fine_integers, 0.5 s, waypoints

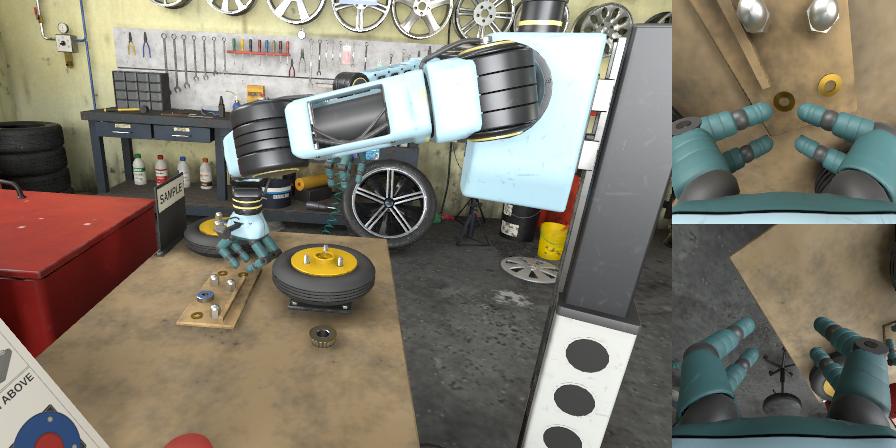R 445 -167 171, 0 0 -100, 3 100 0, 58, tips 18 -37 131, 19 37 131, -19 37 131, -19 -37 131. L 530 111 12, 0 0 -100, 100 4 0, 20, tips 19 19 109, 19 -18 109, -19 -18 109, -19 19 109. Base. Camera -8 779 426, 42 -84 -34, -89 -46 5
44504,-16658,17067,498,31396,71,5804,1816,-3685,13097,1857,3738,13097,-1857,3725,13100,-1857,-3686,13077,52982,11100,1249,21720,22674,68,2014,1874,1852,10919,1857,-1782,10935,-1857,-1824,10915,-1857,1854,10930,0,0,0

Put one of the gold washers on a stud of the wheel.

44488,-16664,17071,497,31397,57,5832,1860,-3769,13053,1857,3783,13094,-1857,3767,13098,-1857,-3760,13078,52999,11165,22,21701,22663,88,2107,1875,1817,10932,1857,-1814,10953,-1857,-1856,10932,-1857,1870,10962,11,1,0
